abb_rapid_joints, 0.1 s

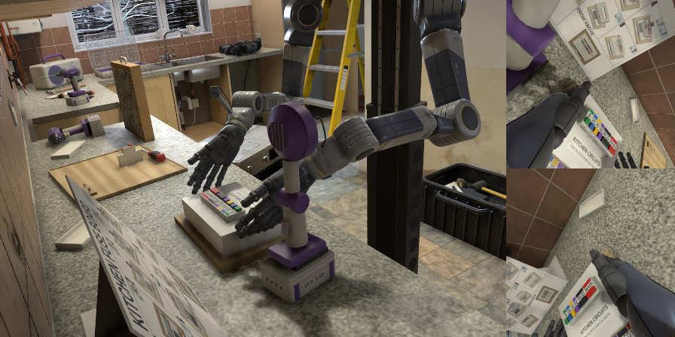R joints 35 15 -52 95 13 -46 115, 593 -72 1046, 59 78 -20, 54 -57 -62, 26, tips 55 104 74, 26 141 100, 4 149 106, -17 135 107, -40 113 94. L joints 32 37 -47 67 70 -52 64, 633 74 1044, 12 -98 -18, -75 -21 63, 26, tips 55 -104 74, 26 -141 100, 4 -149 107, -17 -134 107, -40 -115 93. Torso joints 729. Base. Camera 1157 672 1402, -62 -69 -37, -71 70 -10
T_ROB_R: MoveAbsJ [34.8,15.1,-51.5,94.7,12.7,-45.7,115.2], vmax, fine, tool0;
T_ROB_R: g_MoveTo 25.9;
T_ROB_R: Set_thumb [55.4,104.0,74.2];
T_ROB_R: Set_index [26.3,141.0,100.2];
T_ROB_R: Set_middle [3.6,148.9,105.6];
T_ROB_R: Set_ring [-17.3,135.4,107.0];
T_ROB_R: Set_little [-39.6,113.0,94.2];
T_ROB_L: MoveAbsJ [32.2,37.5,-47.0,67.4,70.0,-51.9,63.6], vmax, fine, tool0;
T_ROB_L: g_MoveTo 26.1;
T_ROB_L: Set_thumb [55.2,-103.9,74.3];
T_ROB_L: Set_index [26.1,-141.3,99.8];
T_ROB_L: Set_middle [3.6,-148.8,107.1];
T_ROB_L: Set_ring [-17.1,-134.5,107.1];
T_ROB_L: Set_little [-39.9,-114.6,93.2];
Set_torso [728.7];
Set_base [0.0,0.0,0.0];

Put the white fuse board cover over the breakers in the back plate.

T_ROB_R: MoveAbsJ [36.5,15.4,-50.8,97.0,15.9,-47.9,112.9], vmax, fine, tool0;
T_ROB_R: g_MoveTo 26.6;
T_ROB_R: Set_index [26.3,140.0,100.2];
T_ROB_R: Set_middle [4.2,152.9,102.3];
T_ROB_R: Set_ring [-17.3,138.9,103.1];
T_ROB_R: Set_little [-39.6,117.6,91.1];
T_ROB_L: MoveAbsJ [33.2,37.8,-46.5,69.2,70.5,-54.1,64.9], vmax, fine, tool0;
T_ROB_L: g_MoveTo 27.8;
T_ROB_L: Set_thumb [55.2,-104.0,74.2];
T_ROB_L: Set_index [26.4,-143.5,96.8];
T_ROB_L: Set_middle [4.2,-152.4,102.6];
T_ROB_L: Set_ring [-17.6,-132.2,109.0];
T_ROB_L: Set_little [-39.9,-120.3,88.1];
Set_base [-0.2,0.0,0.0];
